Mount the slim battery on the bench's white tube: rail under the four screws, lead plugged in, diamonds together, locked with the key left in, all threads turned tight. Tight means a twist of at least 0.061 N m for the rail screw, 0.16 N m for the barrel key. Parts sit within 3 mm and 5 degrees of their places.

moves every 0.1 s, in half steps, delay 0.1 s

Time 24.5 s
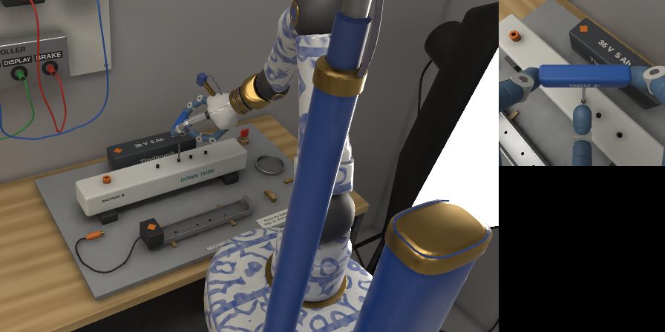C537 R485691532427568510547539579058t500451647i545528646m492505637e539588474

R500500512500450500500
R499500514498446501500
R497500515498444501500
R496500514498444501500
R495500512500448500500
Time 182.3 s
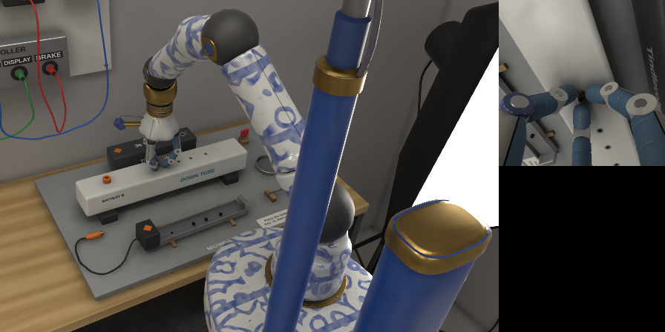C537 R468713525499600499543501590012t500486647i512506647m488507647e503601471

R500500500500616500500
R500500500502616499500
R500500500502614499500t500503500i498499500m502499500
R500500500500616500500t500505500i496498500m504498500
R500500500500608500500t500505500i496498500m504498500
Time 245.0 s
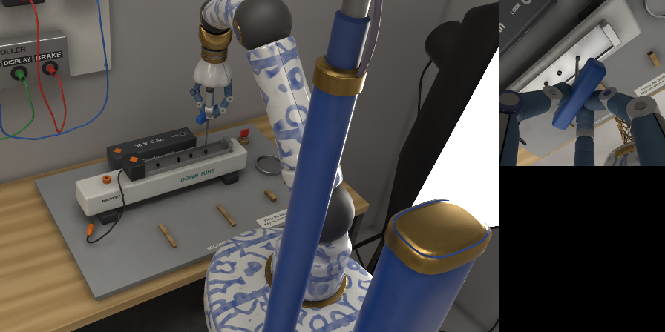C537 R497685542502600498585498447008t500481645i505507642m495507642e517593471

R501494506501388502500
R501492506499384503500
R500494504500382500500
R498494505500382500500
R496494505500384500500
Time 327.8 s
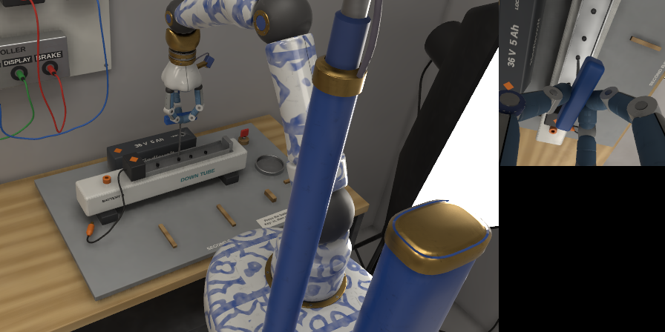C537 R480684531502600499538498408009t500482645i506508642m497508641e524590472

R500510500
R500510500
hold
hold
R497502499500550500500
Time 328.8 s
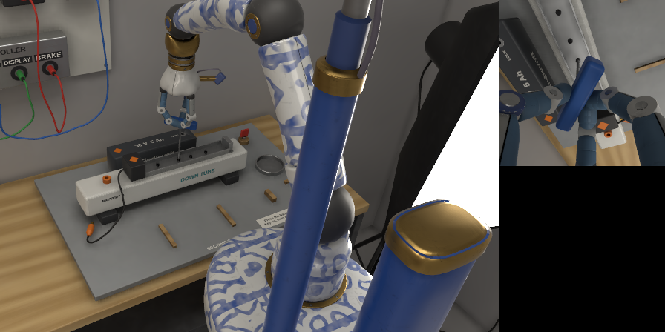C537 R479686532501600498450498414009t500482645i506508642m497508641e520592471

R497502504500618500500e475506488
R498502505500618500500
R499502507500618500500
R501502506500620500500
R503502505500620500500
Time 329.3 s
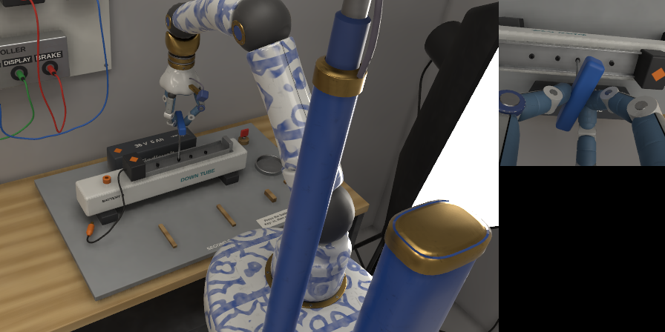C537 R478686533499600498400499496009t500482645i506508642m497508641e516593469

R503502505500618500500
R505502504500618500500e475508484
R505502502500620500500
R504502500500618500500
R505502502500618500500
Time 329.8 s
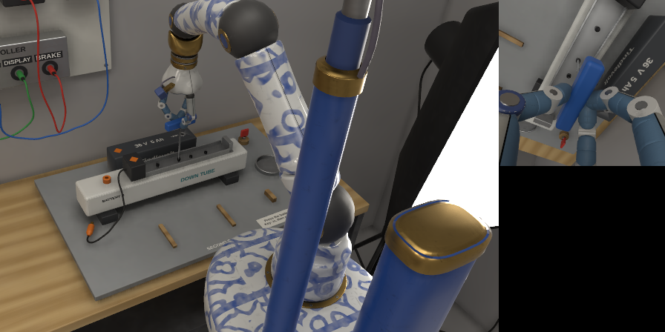C537 R479686534498600500454499589009t500482645i506508642m497508641e510594465

R506502499500618500500
R505502497500618500500e468512479
R505502497500618500500
R503502496500618500500
R502502495500618500500
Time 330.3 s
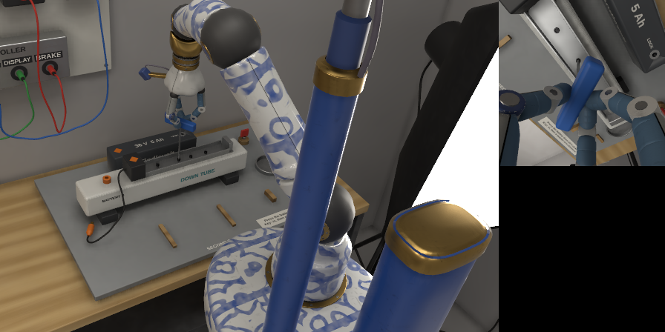C537 R481687534499600501568500573009t500482645i506508642m497508641e502597459

R502502495500618500500
R500502496500618500500e460528481
R499502494500612500500
R498500496500570500500
R499496498500524500500
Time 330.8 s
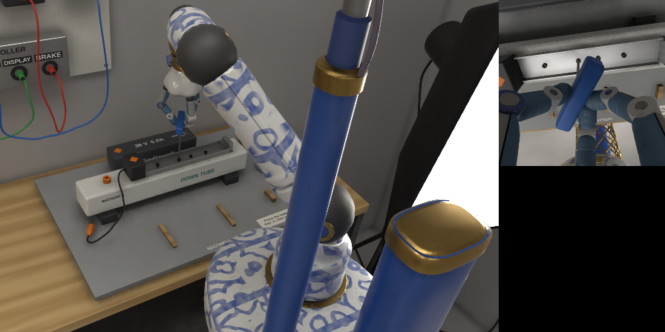C537 R481687532501600501597499477009t500482645i506508642m497508641e494603454

R500492500
R501490502500492500500
R502490504500450500500
R502492504500406500500
R500492504500386500500
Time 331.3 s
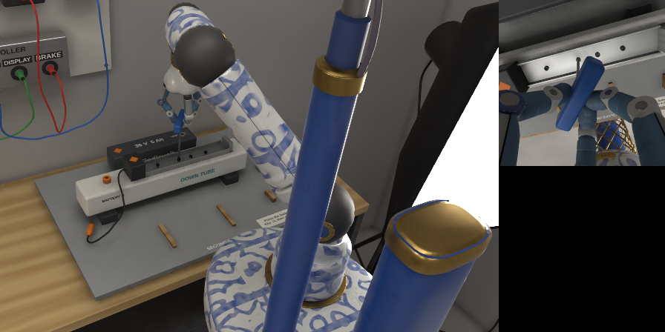C537 R481685533501600501600499499009t500482645i506508642m497508641e497600456

R500494504500382500500e532480517
R498494505500382500500
R496494505500384500500
R496494505498384501500
R497494504498384501500
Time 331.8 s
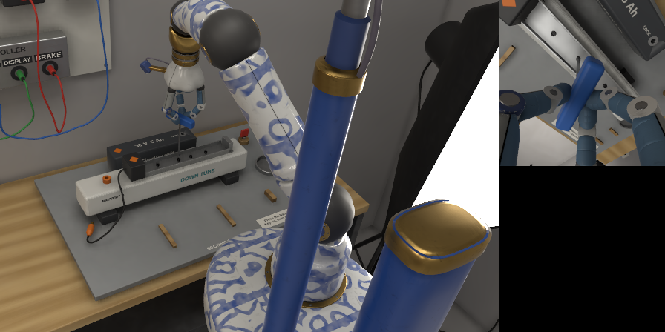C537 R480683534499600501545499589009t500482645i506508642m497508641e506595461

R496494502500382500500
R495492498500382500500e520494512
R495494498500384500500e516496512
R495494498500384500500
R496494497498384501500
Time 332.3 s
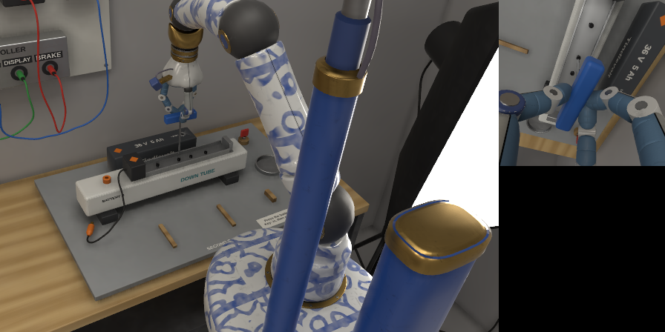C537 R479682534498600500439499580009t500482645i506508642m497508641e513593465

R497494495498382501500
R497494495500382500500
R498494496500382500500
R500494496500384500500e513496507
R502494495500384500500
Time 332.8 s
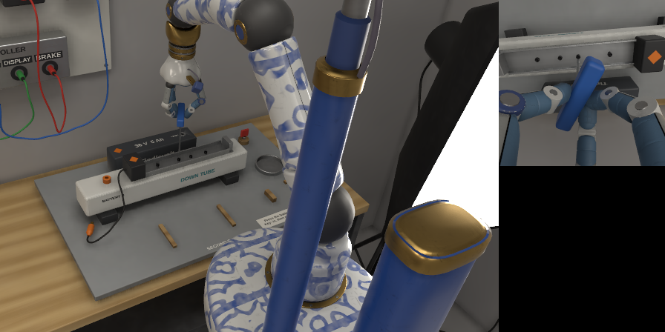C537 R478680533499600498402499480009t500482645i506508642m497508641e518591468

R502494495500382500500
R504494495500382500500
R504494495500384500500
R505494497500384500500
R506494499500382500500e513496502
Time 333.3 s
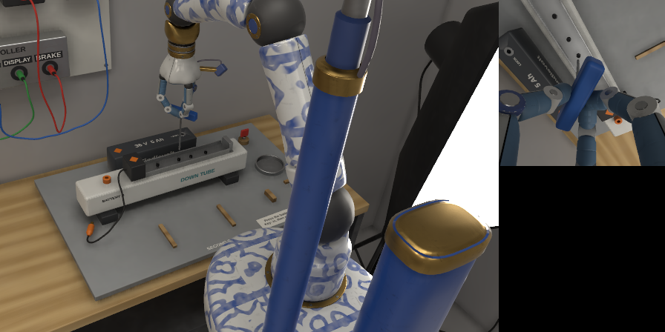C537 R479679531501600498475499403009t500482645i506508642m497508641e523590470

R506494499500390500500
R502496499500432500500
hold
hold
hold
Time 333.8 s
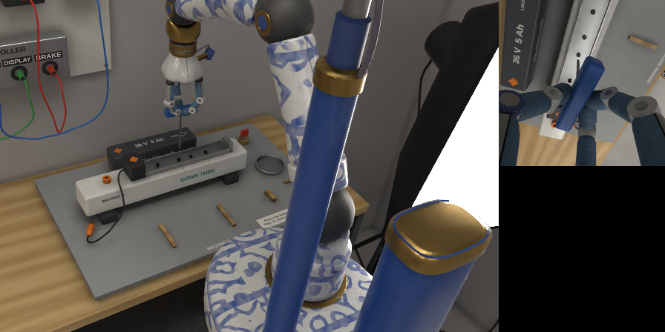C537 R480678531502600499538499408009t500482645i506508642m497508641e525589470

R502512499500500500500
R502524499500498500500
R500528500
R500526500
R500518500
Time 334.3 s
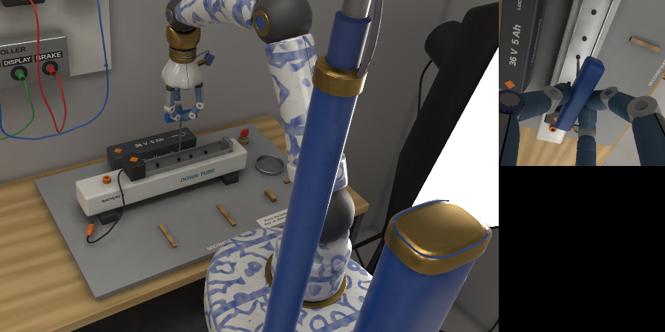C537 R480683531502600499539499408009t500482645i506508642m497508641e524590471

R500512500
R500510500
R500510500
hold
hold
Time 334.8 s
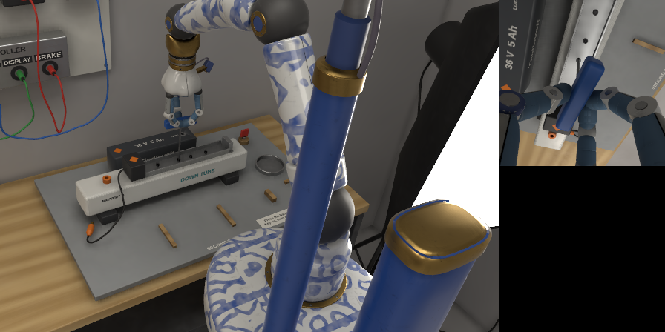C537 R480686531502600499539499408009t500482645i506508642m497508641e523591472

hold
R497500499500550500500
R496500500500600500500
R496500500500616500500
R496500502500616500500
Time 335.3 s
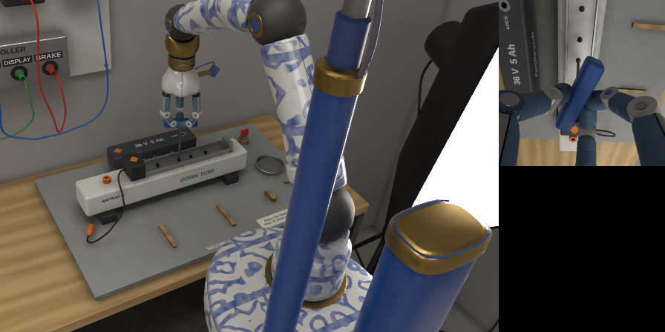C537 R479686531502600498492499400009t500482645i506508642m497508641e521591471

R495500503500618500500e475506488
R496500505500618500500
R496500505500616500500
R498500505500616500500
R500500504500618500500
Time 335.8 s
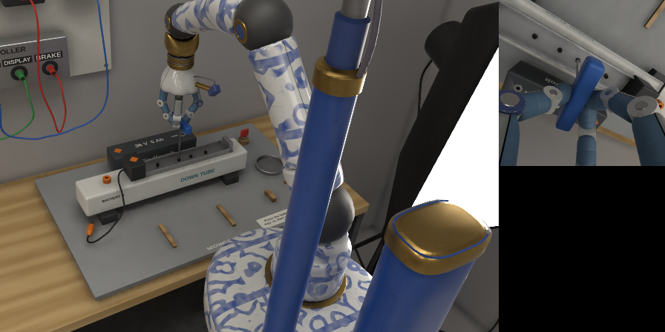C537 R478687532500600498411499454009t500482645i506508642m497508641e516592469

R502500504500618500500
R503500505500616500500e476506486
R503500505500616500500
R504500503500616500500
R505500502500616500500
